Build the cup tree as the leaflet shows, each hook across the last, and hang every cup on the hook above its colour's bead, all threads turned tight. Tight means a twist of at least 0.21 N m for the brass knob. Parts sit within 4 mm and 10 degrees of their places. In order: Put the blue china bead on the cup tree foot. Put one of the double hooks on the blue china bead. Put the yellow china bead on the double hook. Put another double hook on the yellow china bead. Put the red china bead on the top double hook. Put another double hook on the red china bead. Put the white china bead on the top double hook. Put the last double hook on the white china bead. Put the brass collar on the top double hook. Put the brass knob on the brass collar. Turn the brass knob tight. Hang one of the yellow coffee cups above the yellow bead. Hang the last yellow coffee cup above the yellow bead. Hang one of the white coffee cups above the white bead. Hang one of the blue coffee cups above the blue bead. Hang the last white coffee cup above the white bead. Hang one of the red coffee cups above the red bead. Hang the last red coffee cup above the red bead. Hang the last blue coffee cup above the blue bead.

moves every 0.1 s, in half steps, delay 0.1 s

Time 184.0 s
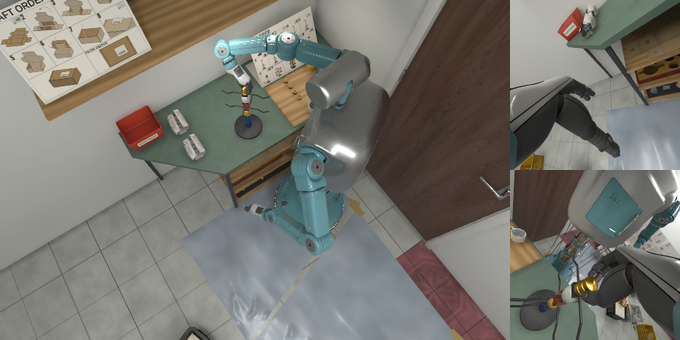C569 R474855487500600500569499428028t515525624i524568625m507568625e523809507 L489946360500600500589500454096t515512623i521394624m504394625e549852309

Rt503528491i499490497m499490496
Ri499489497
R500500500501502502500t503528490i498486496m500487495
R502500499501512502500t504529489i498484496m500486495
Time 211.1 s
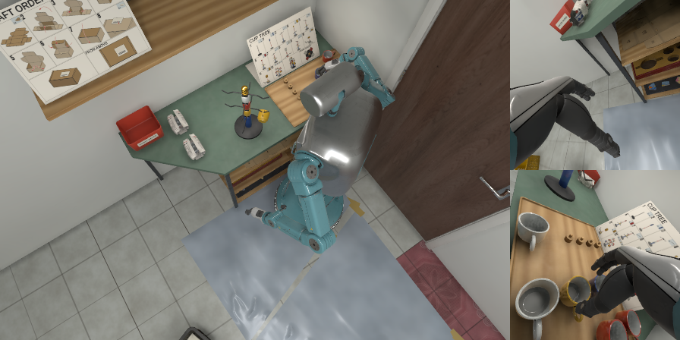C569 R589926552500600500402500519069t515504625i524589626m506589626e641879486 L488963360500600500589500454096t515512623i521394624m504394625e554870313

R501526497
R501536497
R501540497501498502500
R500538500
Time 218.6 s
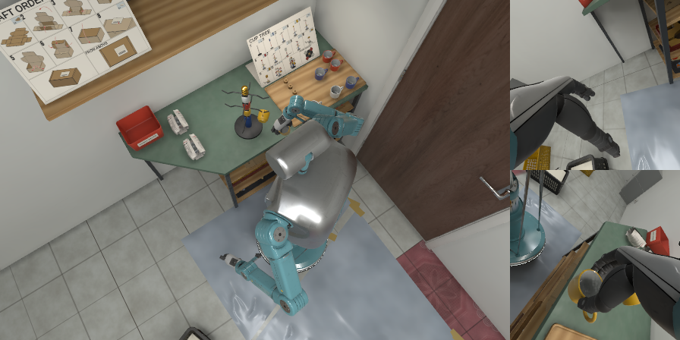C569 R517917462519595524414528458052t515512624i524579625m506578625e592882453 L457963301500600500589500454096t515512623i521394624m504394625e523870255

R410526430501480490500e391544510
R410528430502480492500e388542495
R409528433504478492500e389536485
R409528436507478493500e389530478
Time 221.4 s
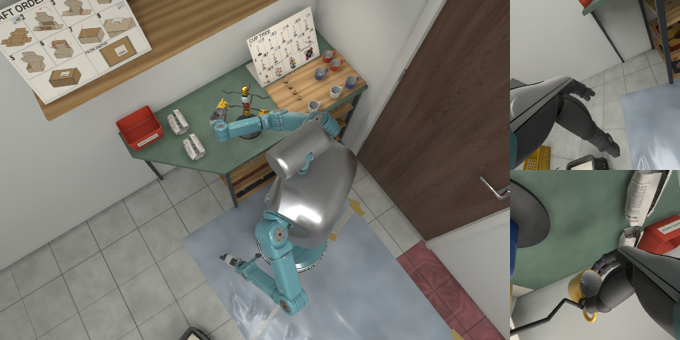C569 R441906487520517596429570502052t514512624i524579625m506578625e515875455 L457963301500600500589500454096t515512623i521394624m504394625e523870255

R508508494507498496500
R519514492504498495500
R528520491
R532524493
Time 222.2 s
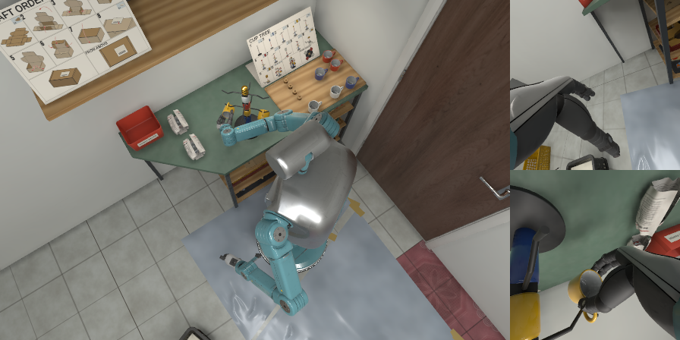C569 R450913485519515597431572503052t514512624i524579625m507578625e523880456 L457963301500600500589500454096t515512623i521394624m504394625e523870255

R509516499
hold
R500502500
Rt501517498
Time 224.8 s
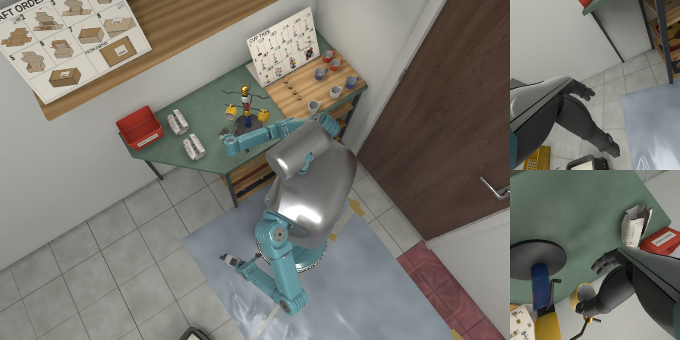C569 R458915465527534590423564499069t515505624i524589625m507589626e529887450 L457963301500600500589500454096t515512623i521394624m504394625e523870255

R596534474471524515500e581526506
R600536481473524513500
R603534488473524513500
R602532494475526512500
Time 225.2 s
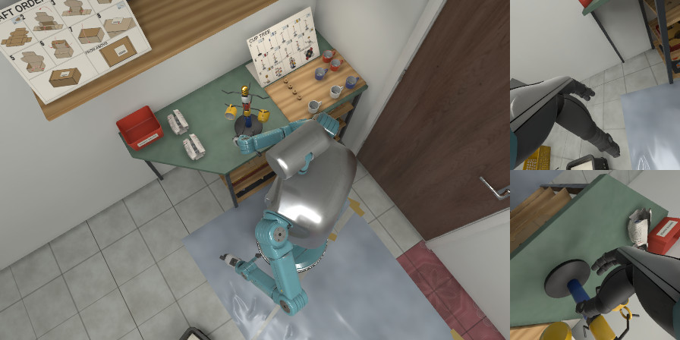C569 R479922459536555575417555499069t515505624i524589625m507589626e548892451 L457963301500600500589500454096t515512623i521394624m504394625e523870255

R601530500476528511500
R600526505477528513500
R597520512477530513500
R593514517479530512500
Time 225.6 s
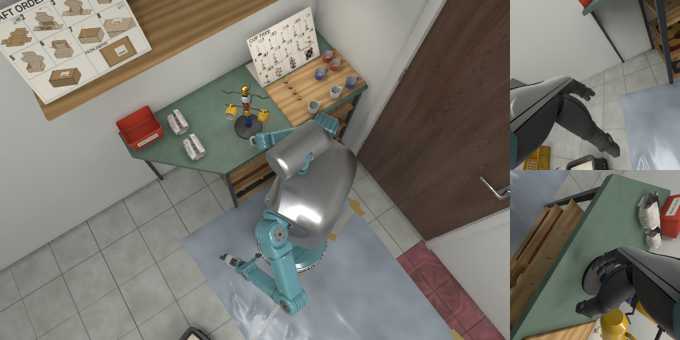C569 R500929459543571556412547507069t515505624i524589625m507589626e571891452 L457963301500600500589500454096t515512623i521394624m504394625e523870255

R589510522479530512500
R587504528480532513500
R583500533483532514500
R579496538485534513500
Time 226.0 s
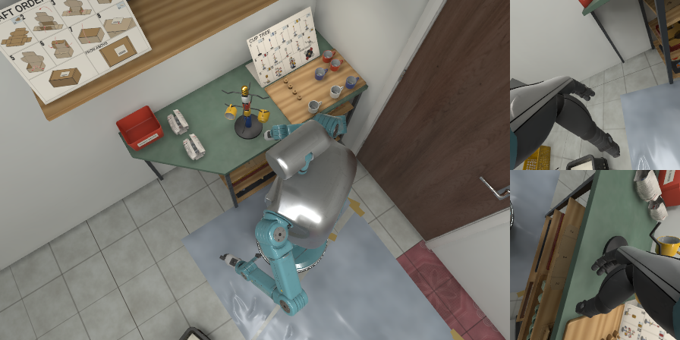C569 R519931463546582534411541520069t515505624i524589625m507589626e592882453 L457963301500600500589500454096t515512623i521394624m504394625e523870255

R576492541486534512500
R575488543487534513500
R573486547488534515500
R572482553490534517500
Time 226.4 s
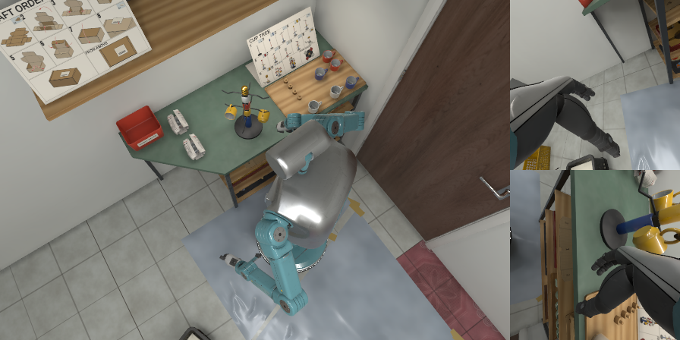C569 R535929471543589514414535538069t515505624i524589625m507589626e609870451 L457963301500600500589500454096t515512623i521394624m504394625e523870255

R571482556491534516500
R571480558493534514500
R570478561494534516500e537476448
R570476564495534518500e522502437
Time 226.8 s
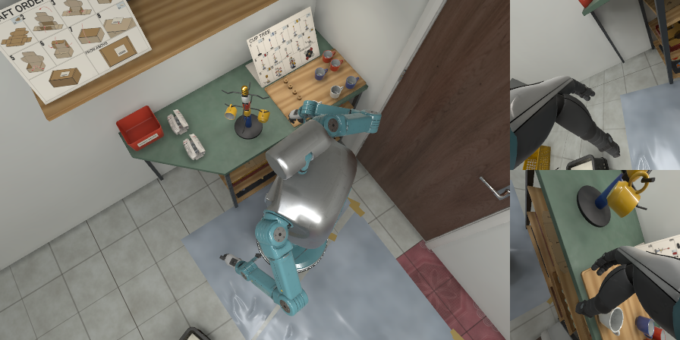C569 R549925482533594498422529556069t515505624i524589625m507589626e619862442 L457963301500600500589500454096t515512623i521394624m504394625e523870255

R571478566498534518500e507520435
R571478566498534518500e498524451
R570478568496532519500e500512471
R569478570497532521500e502502489
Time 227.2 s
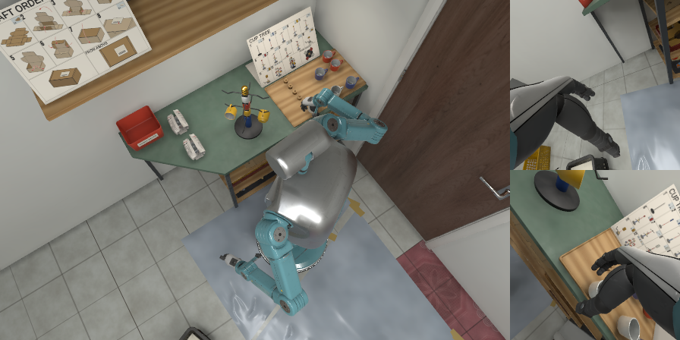C569 R563921495518598489435521573069t515505624i524589625m507589626e620865432 L457963301500600500589500454096t515512623i521394624m504394625e523870255

R570480571500532522500
R570482571500532522500
R570484571498532523500
R568488572498532523500
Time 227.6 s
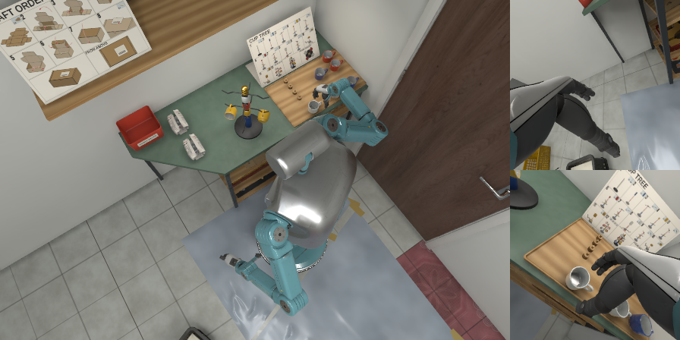C569 R577916510498599485450512586069t515505624i524589625m507589626e620865433 L457963301500600500589500454096t515512623i521394624m504394625e523870255

R566492569500530524500
R564498566501530523500
R560506564502528525500
R556514559501528526500
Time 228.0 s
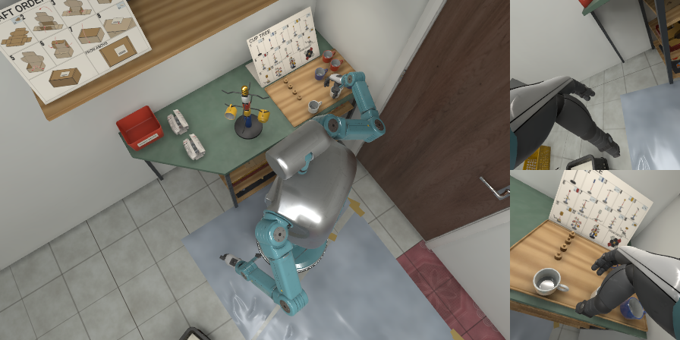C569 R589915525478597487469506595069t515505624i524589625m507589626e617867439 L457963301500600500589500454096t515512623i521394624m504394625e523870255

R549528551501528526500
R542542544501528526500
R531550532501524523500
R521552517501518519500
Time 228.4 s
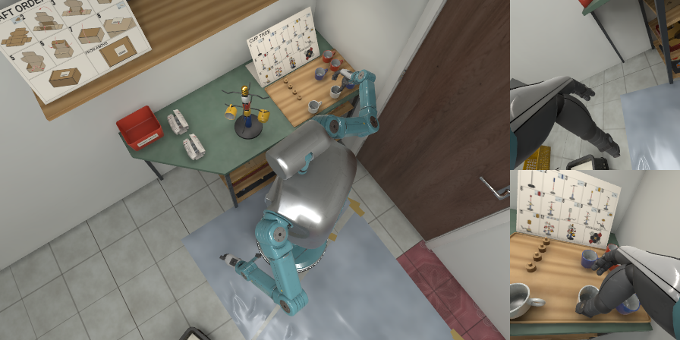C569 R598921535457590493487501599069t515505624i524589625m507589626e611871446 L457963301500600500589500454096t515512623i521394624m504394625e523870255

R509540506501512512500
hold
R500504500
hold
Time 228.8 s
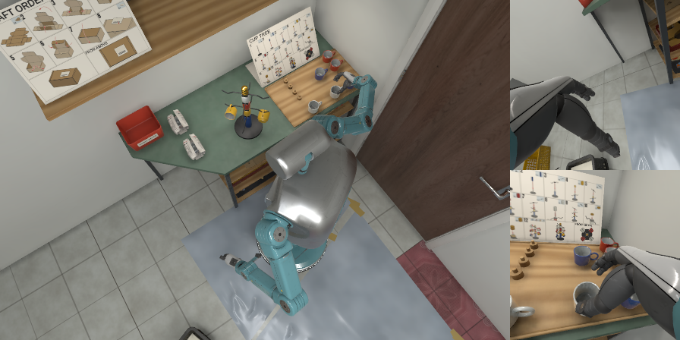C569 R600928537450586497494500600069t515505624i524589625m507589626e608873447 L457963301500600500589500454096t515512623i521394624m504394625e523870255

hold
R501512497
R499526496502498499500
R499538496
R501542497
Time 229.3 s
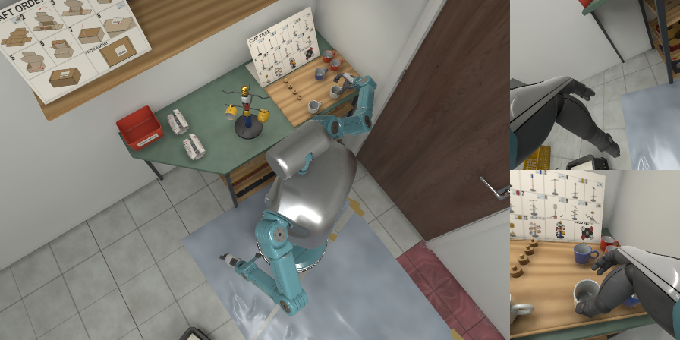C569 R600931536450587497493500600069t515505624i524589625m507589626e606874448 L457963301500600500589500454096t515512623i521394624m504394625e523870255

R501538497
R500528500
R500516500
hold
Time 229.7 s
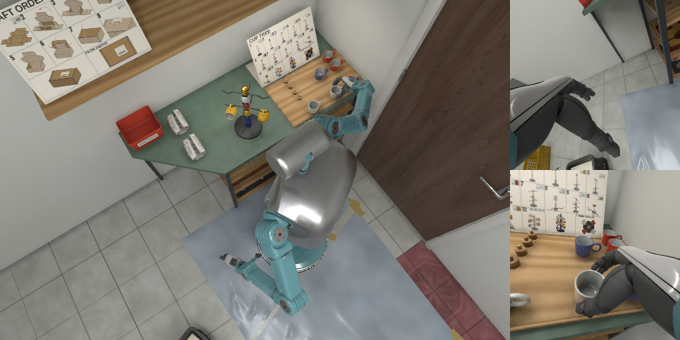C569 R600938536450587497493499600069t515505624i524589625m507589626e603875451 L457963301500600500589500454096t515512623i521394624m504394625e523870255

hold
Rt500504500i500496500m500497500
Rt500506500i500494500m500495500
Rm500495500
Rt500505500i500494500m500495500
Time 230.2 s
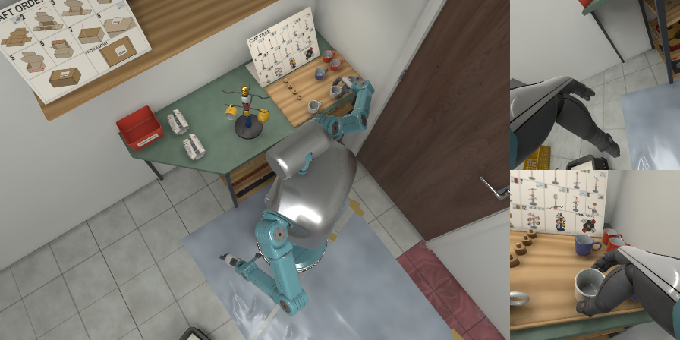C569 R600938536450587497493499600061t515509624i524585625m507585626e603876450 L457963301500600500589500454096t515512623i521394624m504394625e523870255

Rt500504500i500495500m500495500
Rt500504500i500495500m500495500
Rt500499500i499500500m500495500
Ri500501500m500494500
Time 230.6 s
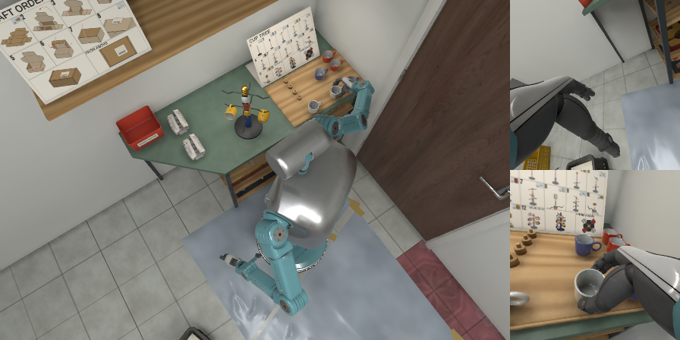C569 R600938536450587497493500600054t515511624i524581625m507579626e603875450 L457963301500600500589500454096t515512623i521394624m504394625e523870255

Rt500504500i500498500m500498499
Rt501512499i500494500m500497499
Rt501519498i499492499m500495498
Rm500493498
Rt501517498i499491499m500491498
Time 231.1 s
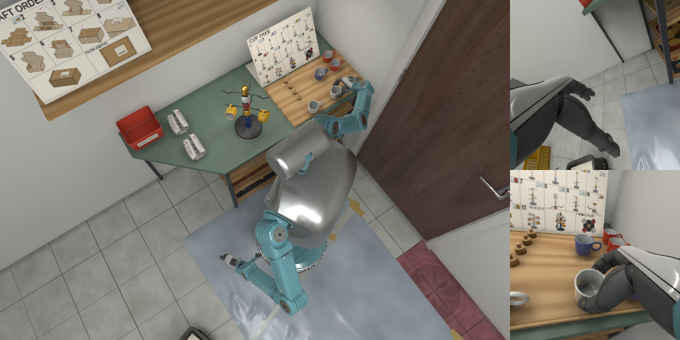C569 R600939536450587497493500600051t515513624i524580625m507579625e603876450 L457963301500600500589500454096t515512623i521394624m504394625e523870255

hold
hold
Rt501517498
hold
R501498502
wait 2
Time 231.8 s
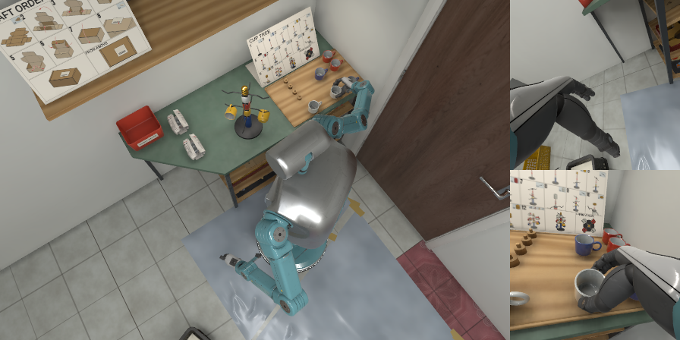C569 R600938536450587497493500600051t515513624i524579625m507578625e603875451 L457963301500600500589500454096t515512623i521394624m504394625e523870255

R500500500
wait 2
R500482500
R500464500
R500446500
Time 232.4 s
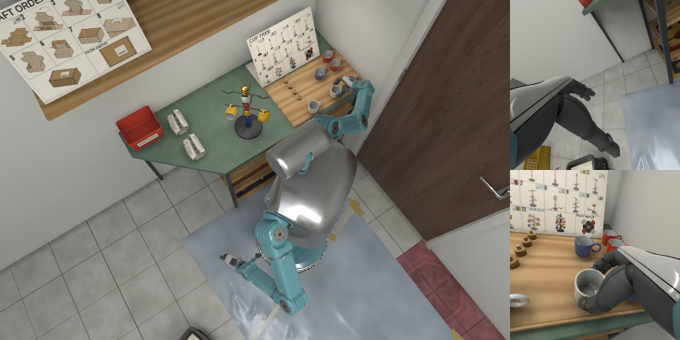C569 R600935536450587497493500600051t515513624i524579625m507578625e605875449 L457963301500600500589500454096t515512623i521394624m504394625e523870255

R500436500502498499500
R492438498510494493500
R479446495518492488500
R461446492525490483500
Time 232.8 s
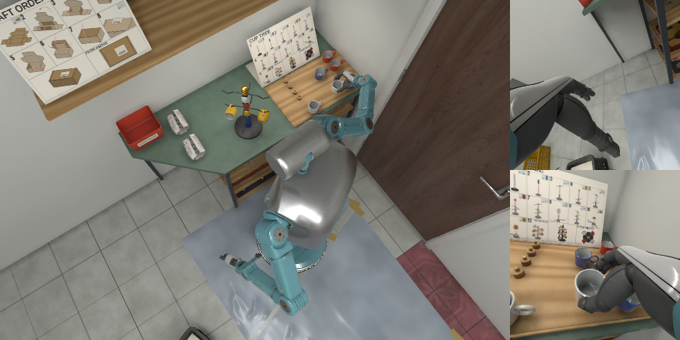C569 R598923536455589501490493599051t515513624i524579625m507578625e610874442 L457963301500600500589500454096t515512623i521394624m504394625e523870255

R444442492528488481500
R428440490530488480500
R417440488532486479500
R409440487532486479500
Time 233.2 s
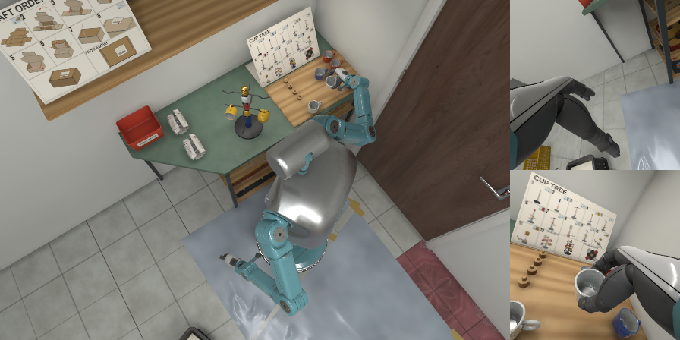C569 R585911534468593518479475595051t515512624i524579625m507578625e611876432 L457963301500600500589500454096t515512623i521394624m504394625e523870255

R403438485530486480500
R400440483528486481500
R398442484528486481500
R398444484525488480500
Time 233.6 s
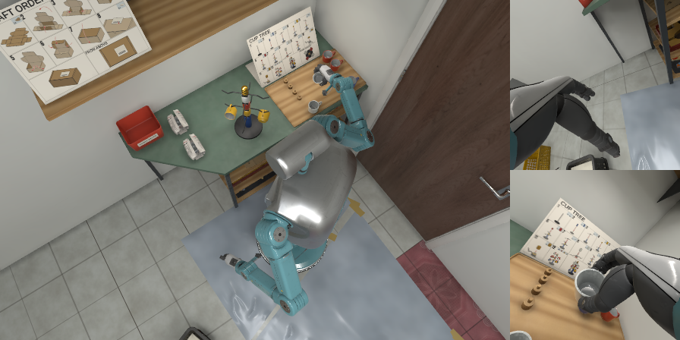C569 R565898532479591535466460585051t515512624i524579625m507578625e608880429 L457963301500600500589500454096t515512623i521394624m504394625e523870255

R398442484524488482500
R400442483525488483500
R400444483523488484500
R400444483520488484500
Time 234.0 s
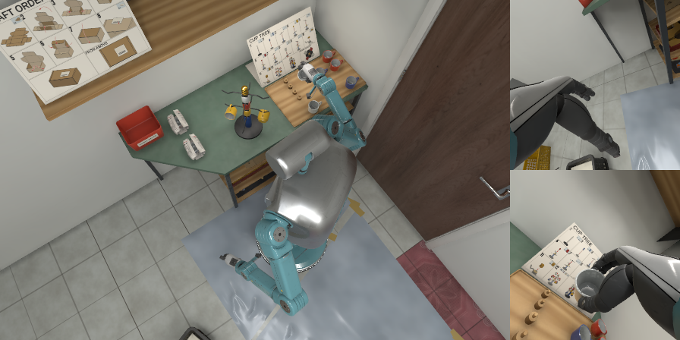C569 R544886529487586549453451574051t515512624i524579625m507578625e600885434 L457963301500600500589500454096t515512623i521394624m504394625e523870255

R401444482519490485500
R401444482520490487500
R400444480520490487500
R400446480517490486500
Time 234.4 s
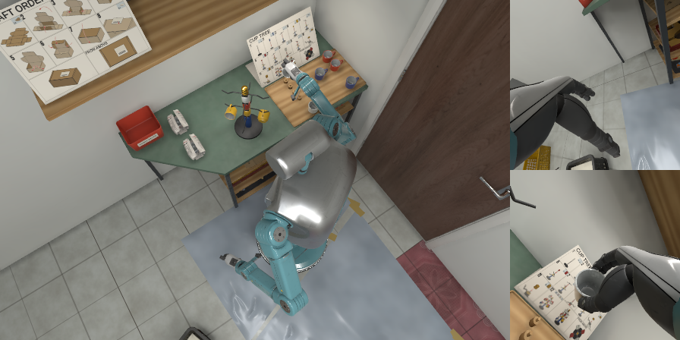C569 R523874525492579560443447563051t515512624i524579625m507578625e589888445 L457963301500600500589500454096t515512623i521394624m504394625e523870255

R402446479515490487500
R401446478514490488500
R401448478514490488500e418488560
R399450479515490490500e411484555
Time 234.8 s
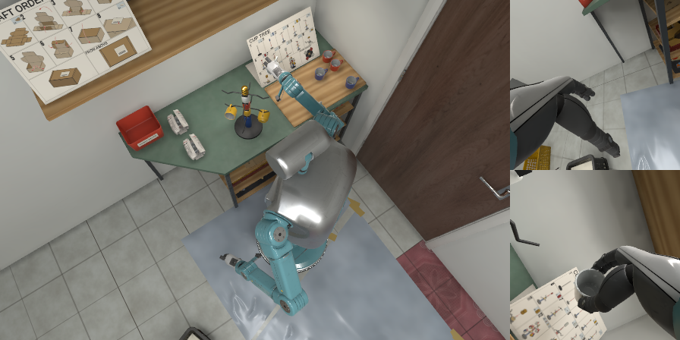C569 R503863521495573568434446553051t515512624i524579625m507578625e574886458 L457963301500600500589500454096t515512623i521394624m504394625e523870255

R398452477513490491500e410480549
R397454475510490491500
R398456474510490491500t500518498m500493499
R397460473510490493500
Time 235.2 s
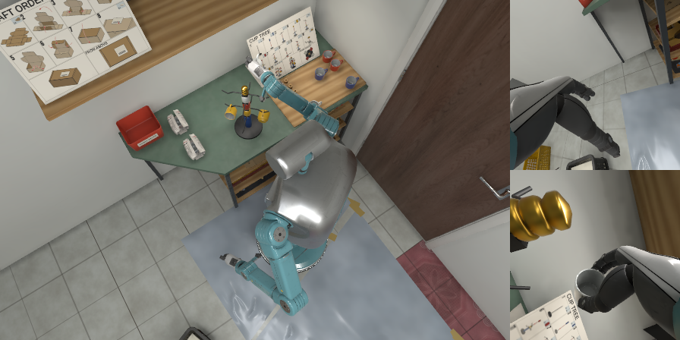C569 R481853516496567574427447544051t515513624i524579625m507578625e554882467 L457963301500600500589500454096t515512623i521394624m504394625e523870255

R393464471510492493500
R392470469508492494500
R393476466508490494500
R393488463508490494500
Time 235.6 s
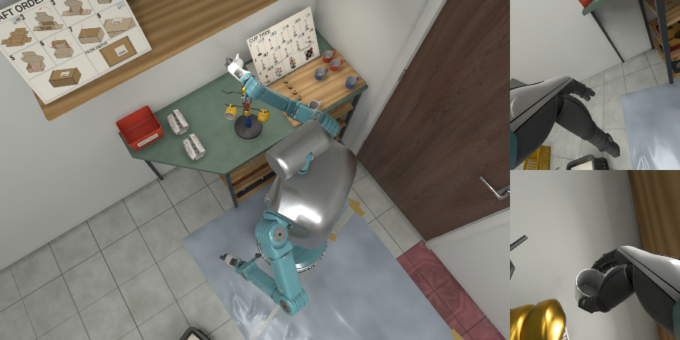C569 R459847510495563578422449536051t515513624i524579625m507578626e534877467 L457963301500600500589500454096t515512623i521394624m504394625e523870255

R393498463507490496500
R396514459508490497500
R402530455508490497500
R420552450505490497500
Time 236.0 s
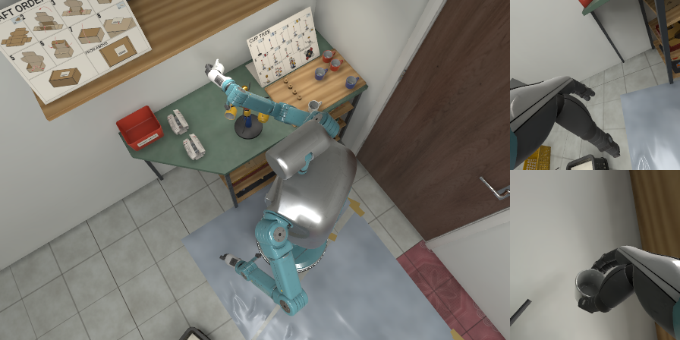C569 R437849502492558581419449529051t515513624i524579625m507579626e520874461 L457963301500600500589500454096t515512623i521394624m504394625e523870255

R441568448505492497500
R478580450
R515582454e539542479
R541570465
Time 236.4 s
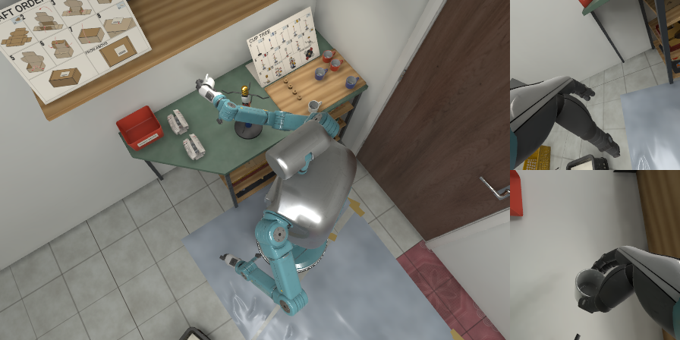C569 R431864491490557582417450525051t515513624i524579625m507579626e521880454 L457963301500600500589500454096t515512623i521394624m504394625e523870255

R554554476
R549536486
R535524491
R518510498500500500500
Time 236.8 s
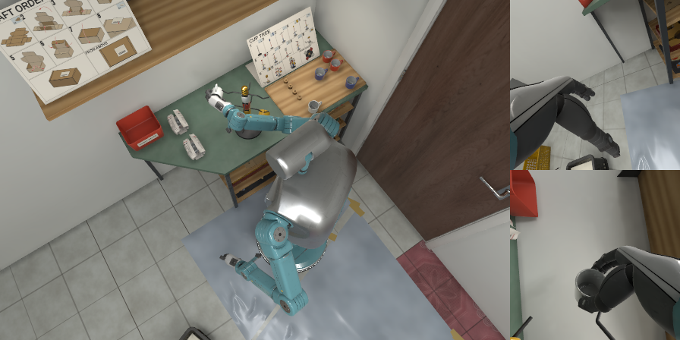C569 R441873487490557582417450524051t515513624i524579625m507579626e532886453 L457963301500600500589500454096t515512623i521394624m504394625e523870255

hold
R500500500
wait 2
R506504501501504497500
R511510502501508494500
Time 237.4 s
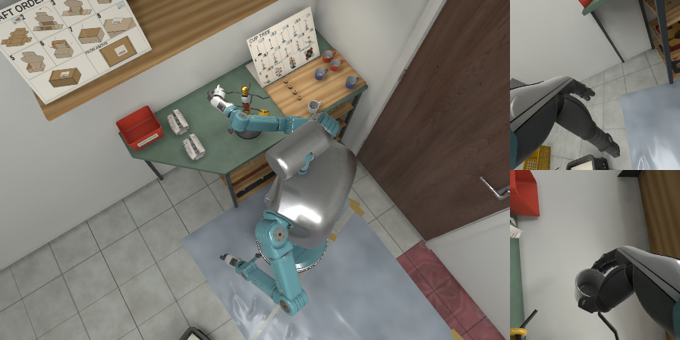C569 R441874487490557582417450524051t515513624i524579625m507579626e532886453 L457963301500600500589500454096t515512623i521394624m504394625e523870255

R519518499501506494500
R527522494
R533524492
R532524493
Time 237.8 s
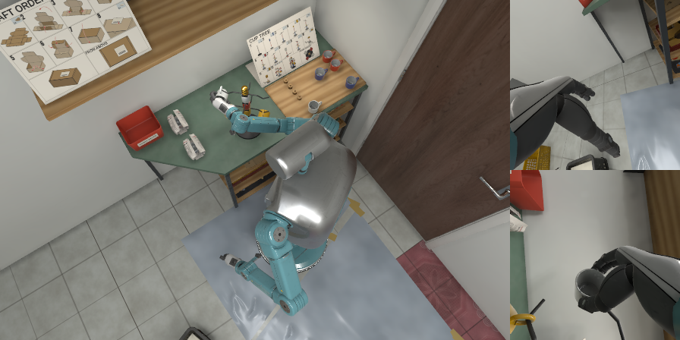C569 R446877487494556582416452527051t515513624i524579625m507579626e537888452 L457963301500600500589500454096t515512623i521394624m504394625e523870255

R528522495
R522520497
R515516497
R509516499
